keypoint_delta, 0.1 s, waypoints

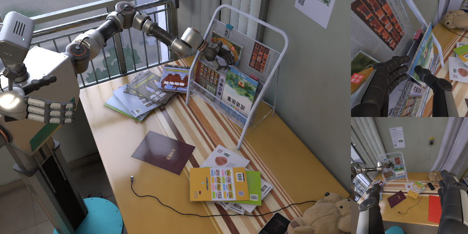R -327 587 648, 81 33 49, 51 3 -86, 126, tips 0 -75 145, 23 74 147, 0 74 147, -23 74 147. L 217 1053 1348, 79 59 -18, -42 30 -86, 13, tips 0 20 144, 23 -9 146, 0 -11 146, -23 -11 145. Base. Camera 1444, -3 72 69, 100 4 0

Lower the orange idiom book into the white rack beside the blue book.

R500501500 L481468492500499499503496507t500497501i500493501m500496501r500495500 B500500500
